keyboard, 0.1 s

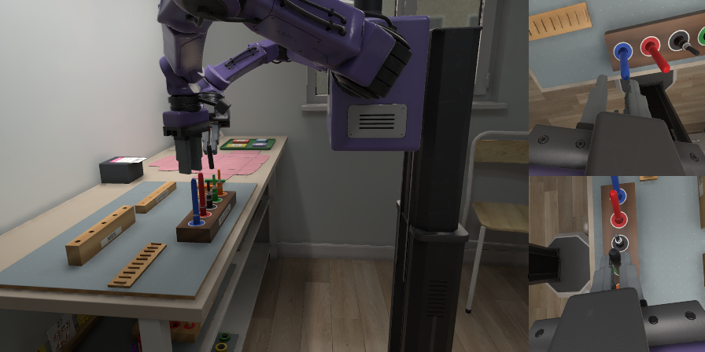R -147 195 995, -2 81 -59, -100 0 3, 11. L -167 199 818, 0 100 0, 51 0 86, 24. Base. Camera 1183, -1 26 96, 100 3 0

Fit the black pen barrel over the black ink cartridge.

R> d1 r2 s8 k2 e3 x11
